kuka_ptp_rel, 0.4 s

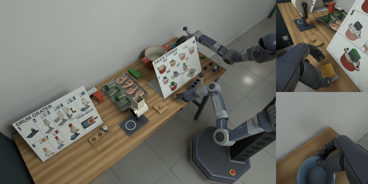R joints 61 46 -35 51 16 -50 78, 562 -645 36, 64 14 -75, -5 -97 -23, 0, tips 15 40 124, 25 51 126, 7 52 124, -10 41 57, -21 40 52. L joints 3 36 -75 91 -12 -85 123, 489 -89 63, 35 -47 -81, -80 -60 0, 52, tips 16 -13 124, 24 -81 125, 6 -81 125, -10 -40 66, -22 -39 59. Torso joints 641. Base. Camera 636 735 1173, 12 -57 -81, -98 -18 -1

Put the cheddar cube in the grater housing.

R: SET_index({index_x 0.5, index_y -1.1, index_z 0.2})
R: SET_ring({ring_x -0.9, ring_y 0.8, ring_z -0.4})
R: SET_little({little_x -0.3, little_y 0.8, little_z -0.9})
L: PTP_REL {A1 -2.70, A2 -0.14, A3 0.82, A4 -5.87, A5 -0.82, A6 3.97, A7 2.33}
L: GRIP(49.0)
L: SET_thumb({thumb_x 0.0, thumb_y 0.5, thumb_z 0.0})
L: SET_index({index_x 0.0, index_y 1.2, index_z 0.0})
L: SET_middle({middle_x 0.0, middle_y 0.8, middle_z 0.1})
